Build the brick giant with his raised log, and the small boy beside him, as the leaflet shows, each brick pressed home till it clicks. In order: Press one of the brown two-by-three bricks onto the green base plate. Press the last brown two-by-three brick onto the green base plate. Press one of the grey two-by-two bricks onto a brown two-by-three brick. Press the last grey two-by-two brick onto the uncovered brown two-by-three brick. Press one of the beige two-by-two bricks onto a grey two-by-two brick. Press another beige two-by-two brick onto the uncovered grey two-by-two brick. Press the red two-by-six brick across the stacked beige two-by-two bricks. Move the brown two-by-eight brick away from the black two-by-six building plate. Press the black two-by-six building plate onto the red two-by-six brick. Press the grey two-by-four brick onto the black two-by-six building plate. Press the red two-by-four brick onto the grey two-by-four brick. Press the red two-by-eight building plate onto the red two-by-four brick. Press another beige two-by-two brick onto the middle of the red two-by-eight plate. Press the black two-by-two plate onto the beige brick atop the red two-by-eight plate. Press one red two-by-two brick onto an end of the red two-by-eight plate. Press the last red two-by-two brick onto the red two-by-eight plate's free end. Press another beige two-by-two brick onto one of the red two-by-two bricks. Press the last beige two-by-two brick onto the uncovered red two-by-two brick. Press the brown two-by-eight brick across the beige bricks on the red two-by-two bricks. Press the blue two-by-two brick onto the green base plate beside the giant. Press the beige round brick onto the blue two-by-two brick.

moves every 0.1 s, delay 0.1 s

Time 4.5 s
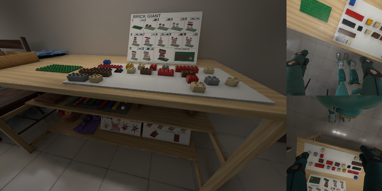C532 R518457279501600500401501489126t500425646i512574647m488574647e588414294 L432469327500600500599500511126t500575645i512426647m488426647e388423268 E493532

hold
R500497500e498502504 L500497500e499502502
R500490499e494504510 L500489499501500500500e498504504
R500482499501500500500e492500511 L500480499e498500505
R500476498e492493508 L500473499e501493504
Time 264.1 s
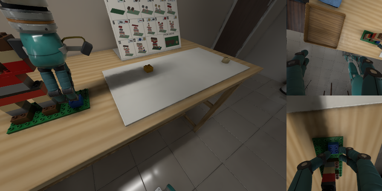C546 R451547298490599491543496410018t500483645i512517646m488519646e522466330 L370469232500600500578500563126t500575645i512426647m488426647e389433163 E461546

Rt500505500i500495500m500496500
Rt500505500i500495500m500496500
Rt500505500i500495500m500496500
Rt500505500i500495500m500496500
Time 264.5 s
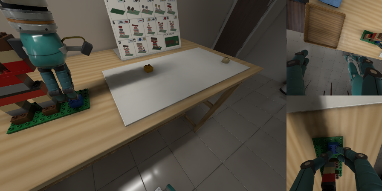C546 R451547298490599491543496410007t500489645i512511647m488515646e522466330 L370469232500600500578500563126t500575645i512426647m488426647e389433163 E461546

Rt500505500i500495500m500496500
Rt500503500i500495500m500496500
Ri500496500m500496500
Rm500496500
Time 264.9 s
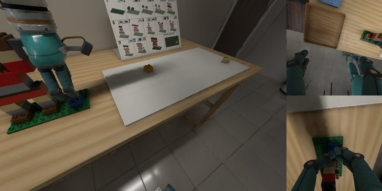C546 R451547298490599491543496410000t500494645i512506647m488510646e522466330 L370469232500600500578500563126t500575645i512426647m488426647e389433163 E461546

Rm500496500
Rm500498500
Rt500507497i500494497m500496498
Rt500517491i500487493m500489494
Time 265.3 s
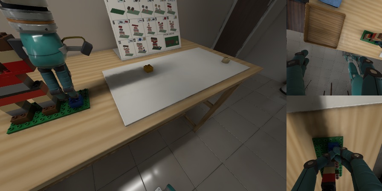C546 R451547298490599491543496410000t500495645i512504647m488506646e522466330 L370469232500600500578500563126t500575645i512426647m488426647e389433163 E461546

Rt500524485i500480489m500483491
Rt500518489i500484492m500487494
Rt500510494i500490495m500493497
Rt500503498i500496498m500499499
Rt500498500i500500501m500503501
R500501500t500499500
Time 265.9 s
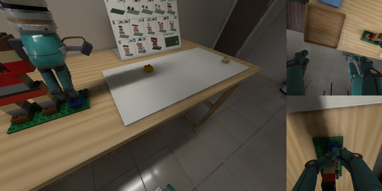C546 R451547298490599491543496410000t500498644i512503646m488504645e522466330 L370469232500600500578500563126t500575645i512426647m488426647e389433163 E461546

R500503500i500499500
Ri500499499
hold
R500500500
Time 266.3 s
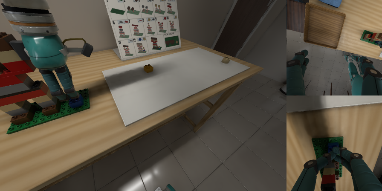C546 R451548298490599491543496410000t500496644i512504646m488506645e522466330 L370469232500600500578500563126t500575645i512426647m488426647e389433163 E461546

hold
Rm500500501
R500501500m500499500
R500503500m500499500
R500505500t500500499
R500506500e498500500
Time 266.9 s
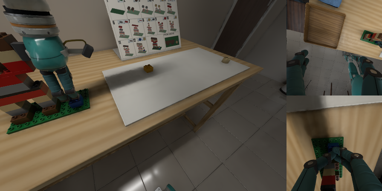C546 R451548298490599491543496410000t500496644i512503646m488506646e521467329 L370469232500600500578500563126t500575645i512426647m488426647e389433163 E461546

R501508500
R501509500t500505498i500498499m500497498
R501510500t500515493i500490496m500490495
Rt500524486i500483492m500483491
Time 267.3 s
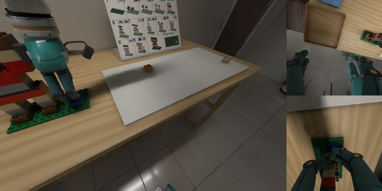C546 R450549298490599491543496410000t500497643i512501643m488504644e521466330 L370469232500600500578500563126t500575645i512426647m488426647e389433163 E461546

Rt500523485i500484492
Rt500520488i500486493m500486493
Rt500516491i500489495m500490495
R501502500t500512494i500492497m500493497
R501495500t500509496i500495499m500496498
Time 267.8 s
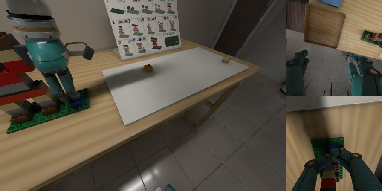C546 R451549298490599491543496410000t500499643i512499643m488502644e521466330 L370469232500600500578500563126t500575645i512426647m488426647e389433163 E461546

R500491500t500505498i500498500m500499499
R500493500t500503499i500498500m500499500
Rt500504498i500497499
Rt500503499i500498499m500499500
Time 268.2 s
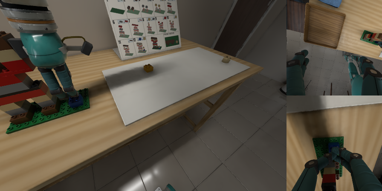C546 R451547298490599491543496410000t500498644i512502646m488505645e521465330 L370469232500600500578500563126t500575645i512426647m488426647e389433163 E461546

Rt500499500i500501500m500501500
hold
Rm500501500
Rt500496500i500504501m500503501
Rt500484502i500516502m500513502
Rt500472502i500526502m500518501
Rt500472501i500528501m500524501
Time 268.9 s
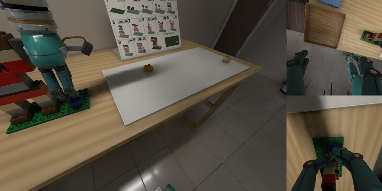C546 R451547298490599491543496410007t500488645i512511647m488512647e521465330 L370469232500600500578500563126t500575645i512426647m488426647e389433163 E461546

Ri500520500m500519500
Rt500491499
Ri500504499m500505499
Rt500499500
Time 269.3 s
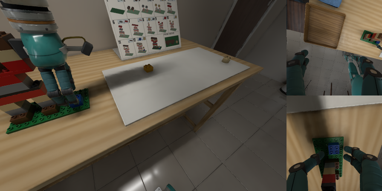C546 R451547298490599491543496410051t500465646i512534647m488533647e521465330 L370469232500600500578500563126t500575645i512426647m488426647e389433163 E461546

hold
R500499500t500501500i500499500
R500494500
R500485500
R507479503500502500500
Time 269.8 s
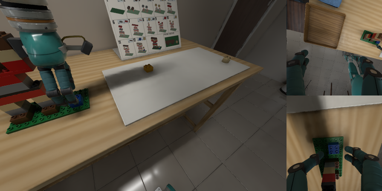C546 R451545298490599491543496410053t500465645i512534647m488534646e522463330 L370469232500600500578500563126t500575645i512426647m488426647e389433163 E461546

R519477509500506500500
R532481515500510500500
R542489519500513500500e543485512
R548496522500514499500e548487511
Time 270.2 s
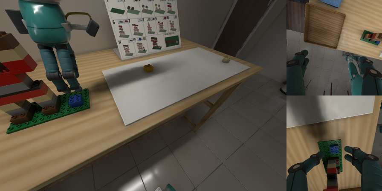C546 R459536301489599492535496406052t500465645i512534647m488534646e531458334 L370469232500600500578500563126t500575645i512426647m488426647e389433163 E461546

R549500522500514499500e551491508
R550503521500514499500e552494505
R549501522500515500500e553491500
R550502521500515499500
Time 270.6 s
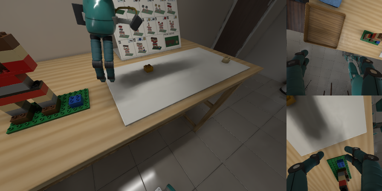C546 R483536312488599495511497401052t500465645i512534647m488534646e559453337 L370469232500600500578500563126t500575645i512426647m488426647e389433163 E461546

R549501522500514499500
R550503521500514499500
R550502521500515500500
R549501522500515500500
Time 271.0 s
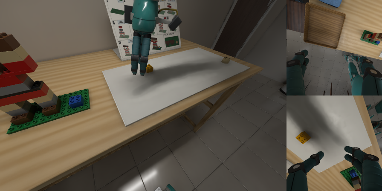C546 R505537321488599498489497401052t500465645i512534647m488534646e582449332 L370470232500600500578500563126t500575645i512426647m488426647e389433163 E461546

R549501522501514499500
R550501521501514499500
R550502521500515500500
R550502522500515500500
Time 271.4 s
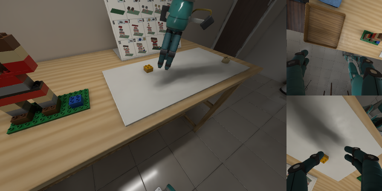C546 R524537329488599502470498405052t500465645i512534647m488534646e597445325 L370470232500600500578500563126t500575645i512426647m488426647e389433163 E461546

R550502522500514499500
R549501522501514499500
R549501521501515499500
R550501521500515500500
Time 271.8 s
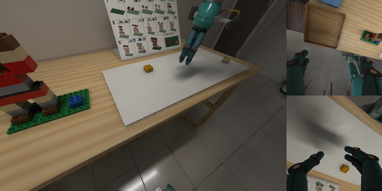C546 R546538339489599504449498414052t500465645i512534647m488534646e610439313 L370470232500600500578500563126t500575645i512426647m488426647e389433163 E461546

R550501521500515500500
R550501522501515499500e512494483
R549502521501514499500
R549501521501514500500
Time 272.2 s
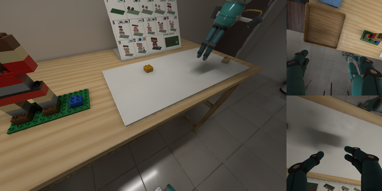C546 R568538348491599507431499428052t500465645i512534647m488534646e616435304 L370470232500600500578500563126t500575645i512426647m488426647e389433163 E461546

R551502521500515499500
R549501522500515499500
R549501521501514499500
R545503519501512500500
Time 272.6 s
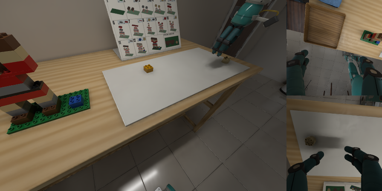C546 R589539358493599509416499445052t500465645i512534647m488534646e618434301 L370470232500600500578500563126t500575645i512426647m488426647e389433163 E461546

R537506516501508500500
R525510511500504499500
R513513506
R505511502
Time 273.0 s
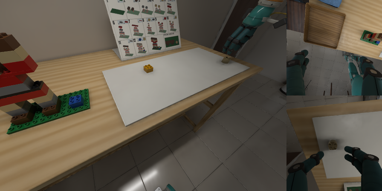C546 R605542365495599510410500456052t500465645i512534647m488534646e617435303 L370470232500600500578500563126t500575645i512426647m488426647e389433163 E461546

R501505500501500500500
hold
hold
hold
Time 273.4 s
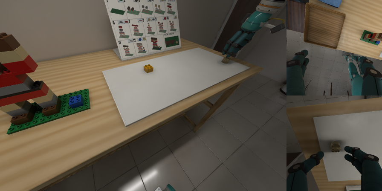C546 R607545365495599511410500457052t500465645i512534647m488534646e616436305 L370470232500600500578500563126t500575645i512426647m488426647e389433163 E461546

R498508500500501500500t500504500i500496500m500496500
R496515499500502500500t500505500i500495500m500495500
R496517499t500505500i500495500
R498515500t500505500i500495500m500495500
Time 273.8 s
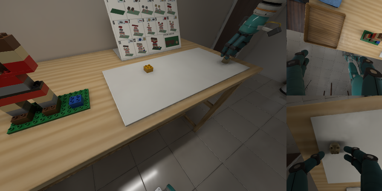C546 R606548365495599511409500458047t500468645i512531647m488532646e615437306 L370470232500600500578500563126t500575645i512426647m488426647e389433163 E461546

R500510500t500505500i500495500m500495500
R500505500t500505500i500495500m500495500
Rt500505500i500495500m500495500
Rt500505500i500495500m500495500
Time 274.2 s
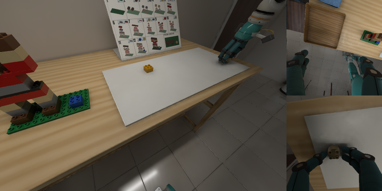C546 R605552365495599511409500458034t500474645i512525647m488525646e614440309 L370470232500600500578500563126t500575645i512426647m488426647e389433163 E461546

Rt500505500i500495500m500495500
Rt500505500i500495500m500496500
Rt500499500i500499500m500495500
Ri500500499m500496500
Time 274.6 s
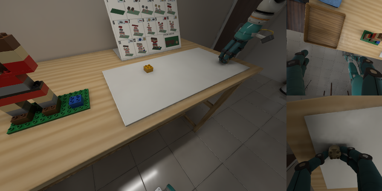C546 R606552365495599511409500458026t500478646i512522647m488520646e614440309 L370470232500600500578500563126t500575645i512426647m488426647e389433163 E461546

Rm500495500
Rt500506498i500495498m500498499
R500499500t500515495i500489497m500493497
R500492500t500515495i500489497m500492497
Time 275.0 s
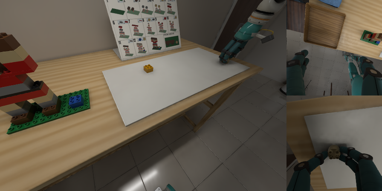C546 R606552365495599511409500458026t500476646i512521646m488517647e614440309 L370470232500600500578500563126t500575645i512426647m488426647e389433163 E461546

R499482499t500516494i500487496m500489496
R494474497500496500500t500518493i500484495m500487495
R486471494500491500500t500519492i500483494m500486494
R472480488499486500500m500486495
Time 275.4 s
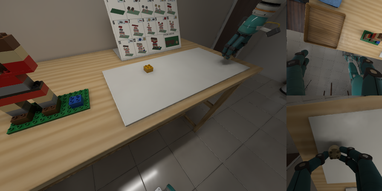C546 R604545364495599511410500456023t500479645i512520646m488517646e616436305 L370470232500600500578500563126t500575645i512426647m488426647e389433163 E461546

R459492483499483500500m500487495e504498493
R453498481500482500500
R453499480500482500500
R454499479499482500500
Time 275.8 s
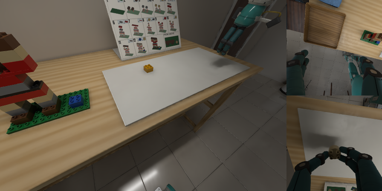C546 R588540358493599509423500436022t500479645i512520646m488516646e618434301 L370470232500600500578500563126t500575645i512426647m488426647e389433163 E461546

R453500480499481501500
R453500480499481501500
R452500480500482500500
R453499480500482500500
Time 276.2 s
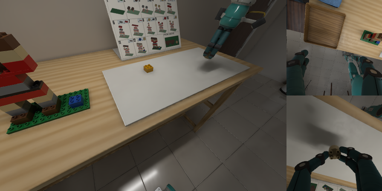C546 R565539348490599506447500415022t500479645i512520646m488516646e615436307 L370469232500600500578500563126t500575645i512426647m488426647e389433163 E461546

R453499480499482501500
R453500480499482501500
R453500480500482500500
R453499480500481500500
